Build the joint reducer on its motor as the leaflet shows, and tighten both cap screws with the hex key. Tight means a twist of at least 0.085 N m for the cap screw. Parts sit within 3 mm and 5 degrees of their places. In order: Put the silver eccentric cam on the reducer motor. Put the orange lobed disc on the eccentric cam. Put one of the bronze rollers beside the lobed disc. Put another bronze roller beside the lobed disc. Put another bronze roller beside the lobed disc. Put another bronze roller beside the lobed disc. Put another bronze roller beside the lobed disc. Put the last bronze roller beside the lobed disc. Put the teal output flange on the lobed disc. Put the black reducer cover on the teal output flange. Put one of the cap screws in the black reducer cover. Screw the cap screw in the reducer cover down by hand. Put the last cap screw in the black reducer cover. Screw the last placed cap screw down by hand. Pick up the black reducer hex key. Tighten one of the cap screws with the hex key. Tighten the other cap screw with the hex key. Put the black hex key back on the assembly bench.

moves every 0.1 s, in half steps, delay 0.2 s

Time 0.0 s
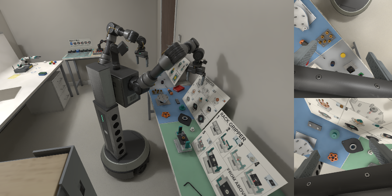C533 R587637509500600500573500431110e539567468 L485628583500600500427500569110e424553615

hold
R500496500 L500496500
R500490500e500490500 L500488500e500490500
R500478500e500478500 L500478500e500478500
R498466500e502466498 L498468500e502466502
R498458500e500458500 L498458500e500458500
R500448500e498452504 L498448500e497452496
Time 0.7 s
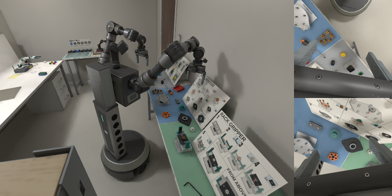C533 R587634509500600500573500431110e539565468 L485624583500600500427500569110e424551614

R500446500e495450505 L500446500e495452493
R498452500e498454502 L500452500e498456498
R500456502e500456500 L500456500e500456500
R500456500e502456500 L500456500e502456500
R500454500e500456500 L500456500e500456500
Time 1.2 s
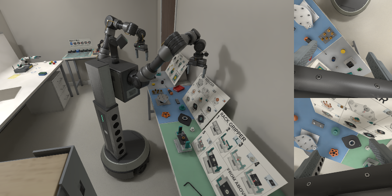C533 R587622509500600500573500431110e538553468 L485612583500600500427500569110e424540614

R500454500e498456500 L500456500e500456500
R500456500e500456500 L498458500e500456500
R498456500e500456500 L498456500e500456500
R500458500e500458498 L500458500e502456502
R500456502e500456500 L500456500e500456500
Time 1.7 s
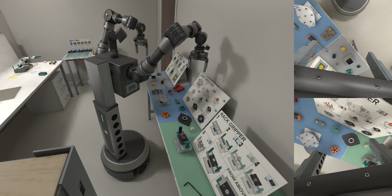C533 R587610509500600500573500431110e538542468 L485601583500600500427500569110e424528613

R500456500e500456500 L500456502e500456500
R500456500e500456500 L500456502e500456500
R498454500e500454500 L500454500e500456500
R498456500e500456500 L500458500e502456500
R500454500e500456500 L500456500e500456500
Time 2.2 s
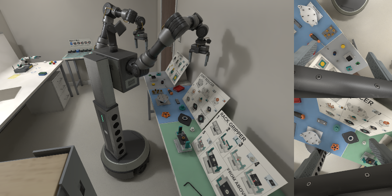C533 R587599509500600500573500431110e538531468 L485589584500600500427500569110e424517614

R500456500e500456500 L498456500e500456500
R500458502e502458500 L498456500e500456500
R500462500e502458498 L500460500e502458502
R500468500e505462495 L500468500e505460507
R500478500e505474495 L500480500e505472507
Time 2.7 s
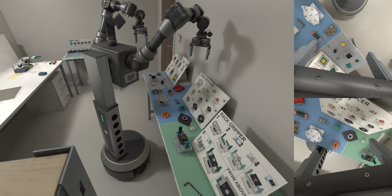C533 R587588509500600500573500431110e538520468 L485578583500600500427500569110e424506614

L500490500
R500498500
hold
hold
hold
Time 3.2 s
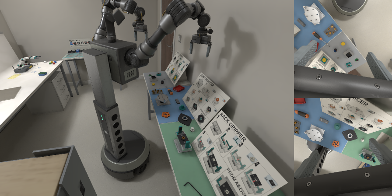C533 R587584509500600500573500431110e539514468 L485575583500600500427500569110e424500615

B500500498
B500500490
B500500477
R498500496 B500500464
B500500453
B500500443
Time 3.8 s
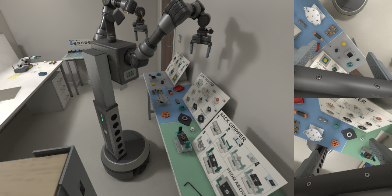C533 R586584504500600500570500429110e537514464 L486575582500600500430500571110e427500614

R500498496 L500498496 B500500434
B500500429
R498498498 B500500425
B500500423
B500500422
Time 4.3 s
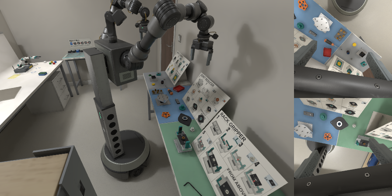C533 R576584469500600500553500415110e519514441 L496575567500600500447500585110e445500612

B500500425
B500500428
B500500435
B500500444
B500500453
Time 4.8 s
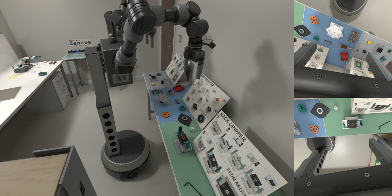C533 R553584429500600500528500404110e490514418 L503574545500600500472500596110e466500603

R502500504 B500500464
L500500504 B500500476
R502500503 B500500489
R503498505
hold
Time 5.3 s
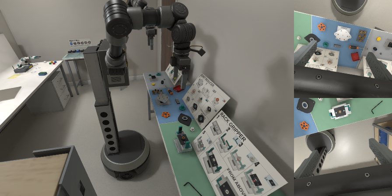C533 R535584410500600500512500401110e472514409 L504574533500600500488500599110e477500596

hold
hold
hold
hold
E513501
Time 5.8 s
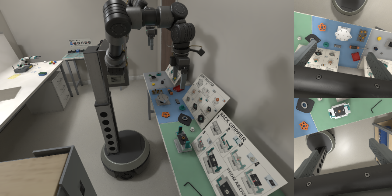C533 R535584410500600500511500401110e471514409 L504575533500600500488500599110e478500596

E540502
E575504
E606505
E624506
E626506
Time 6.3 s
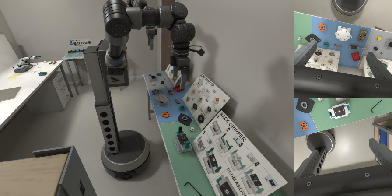C533 R535584410500600500511500401110e471514410 L504575533500600500488500599110e478500596

E610505
E580504
hold
hold
hold
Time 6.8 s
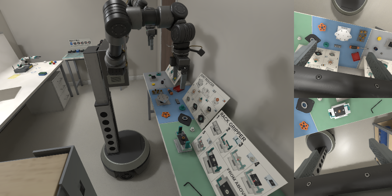C533 R535584410500600500511500401110e471514410 L504574533500600500488500599110e478500596

hold
hold
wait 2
L504514515500494500460
L511530531500488500460
L517550556500482500460
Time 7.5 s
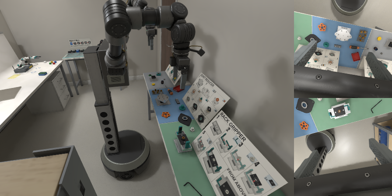C533 R535584410500600500511500401110e471514410 L504574533500600500488500599110e478500596

L523566574500474500460
L526576587500470500460
L529582591500468500460
L529584591500468500473
L529584592500466500500
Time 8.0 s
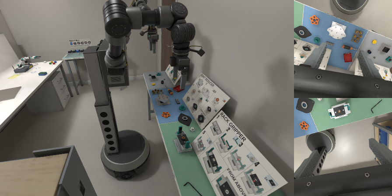C533 R535584410500600500511500401110e471514409 L509588547500600500471500596063e486506608

L529584592500466500500e530546571
L529584592500468500500e525548568
L527584591500468500500
L527582591500468498500
L529582591500468498500
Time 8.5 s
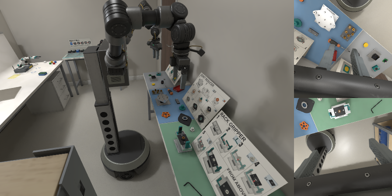C533 R535584410500600500511500401110e471514410 L517612573499600500442500582036e497521631

L529584591500468500500
L529584592500466500500e510562562
L529584592502466500500
L529582591502468499500
L529584591500468498500e498584567
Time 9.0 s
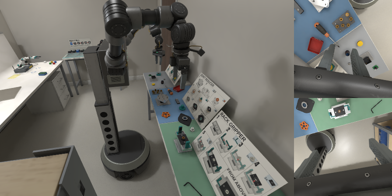C533 R535584410500600500511500401110e471514410 L524631594499600499423500564036e500534645

L529584592500468498500e494590568
L531584592500466498500e489592563
L531582592500466498500e485588554
L531584592500466500500
L532584590500468498500
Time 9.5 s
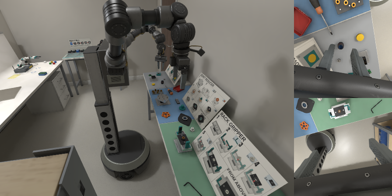C533 R535584410500600500511500401110e471514409 L531653617500600500408500539036e500555661

L532582590500468498500e484578533
L532582590500468498500
L531582592500468498500
L531578586500470498500
L527568575500472498500
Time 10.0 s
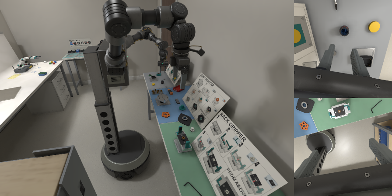C533 R535584410500600500511500401110e471514409 L539675640499600499401499511036e496575671

L522550555500478498500
L518532537500486498500
L510514517
L505504505
hold
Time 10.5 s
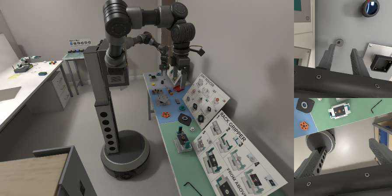C533 R535584410500600500511500401110e471514409 L544691658499600500401499488036e496586671

hold
hold
L502498499
hold
L502498499
hold
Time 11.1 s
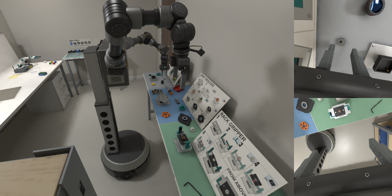C533 R535584410500600500511500401110e471514409 L545691658500600500401500489036e496586671

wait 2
L502520500
L501540502
L501550502
L503544503
L500538502
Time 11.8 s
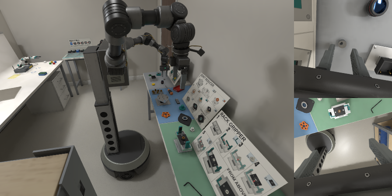C533 R534584410500600500511500401110e471514409 L545695658500600500401500489036e497589670

L498530500
L500518500
hold
hold
hold
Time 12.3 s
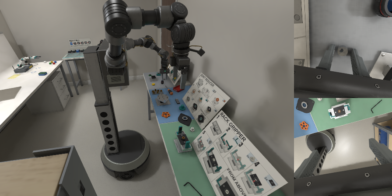C533 R535584410500600500511500401110e471514409 L545704658500600500401500489036e499594668

L498500501
hold
hold
L500500500
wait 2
L500500500500500500464
hold
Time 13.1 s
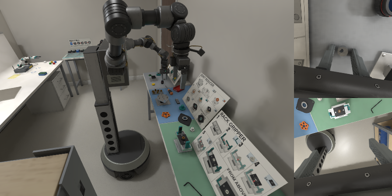C533 R535584410500600500511500401110e471514409 L545704658500600500401500489036e499595668

hold
hold
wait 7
L498500501
hold
hold
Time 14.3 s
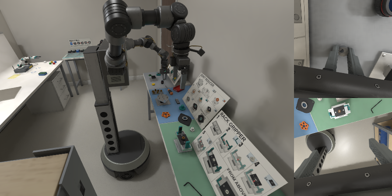C533 R535584410500600500511500401110e471514409 L545704658500600500401500489020e499595668

hold
L500480500
L500456498
L501422494
L497404485500496500500
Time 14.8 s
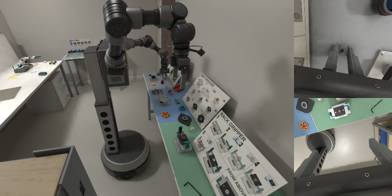C533 R535584410500600500511500401110e471514409 L545701659500600500401500489020e498594668

L493410453500478500500
L487436417500460502500e508460492
L486466389500452502500e527480476
L485486375500448502500e537498468
L484498371500434502500
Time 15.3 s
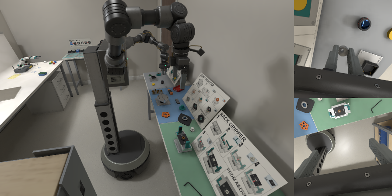C533 R534584410500600500511500401110e471514409 L544682647501600500404501470020e496582671

L482500370500420500500
L482500372500416500500
L482500370500420500500
L484500371500426500500
L484500373500430500500e558514415
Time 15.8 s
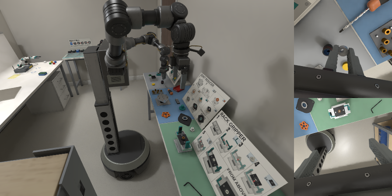C533 R535584410500600500511500401110e471514410 L539681615500600501440501420020e507584660

L482500370498430500500e559500403
L484500373498428500500e554496398
L483502374498424500500e546504396
Re498500500 L482504378500420502500e542498389
L486502396500430500500e530496400
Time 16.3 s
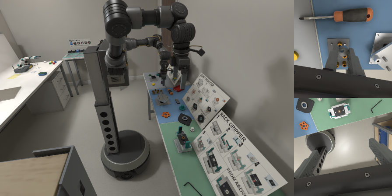C533 R535584410500600500512500401110e471514410 L535681582500600500499500400020e521587638

L490504415500442500500e519502422
L489504434498460500500e512514441
L491506444498474500500
L493504451500482500500
L493504451500484500500
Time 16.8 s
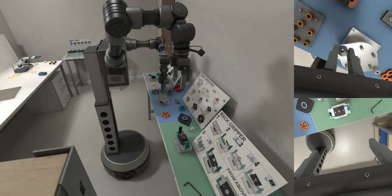C533 R535584410500600500512500401110e471514409 L532683559500600500547500412020e528588615

L492508449500482500500e505500446
L492510449500480500500e504488439
L494510455500478500500
L497508462500480500500
L497506479
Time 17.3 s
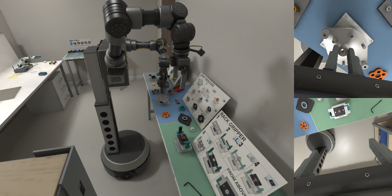C533 R535584410500600500511500401110e471514410 L530685546500600500561500421020e530589601

L499502494
hold
hold
hold
L500502500
L502506500
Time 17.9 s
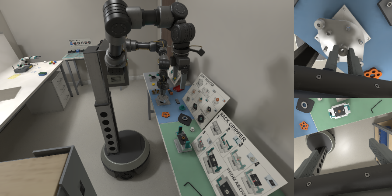C533 R535584410500600500511500401110e471514409 L530686542500600500567500425020e530590596

L502510500
L500510500
L500508500
L500508500
L500506500
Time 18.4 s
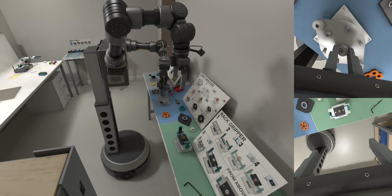C533 R535584410500600500511500401110e471514409 L530688542500600500567501425020e530591596

L500504500
L500504500
hold
hold
L500502500
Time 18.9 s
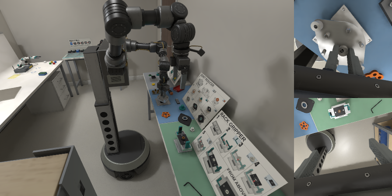C533 R535584410500600500511500401110e471514409 L530689542500600500567500425020e530592596

L500504500
L500508500
L498510500
L498510500
L500506502
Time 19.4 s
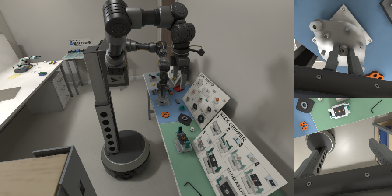C533 R535584410500600500511500401110e471514409 L530690542500600500567500425020e529593595

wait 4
L500502502
hold
hold
L500502502500498500510
L500502502500498500509
hold
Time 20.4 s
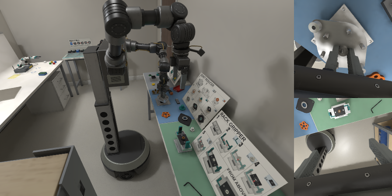C533 R535584410500600500511500401110e471514409 L530691542500600500567500425020e529594596

hold
hold
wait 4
R497502497500498500500
R492506490502496499500
R486510480505494497500
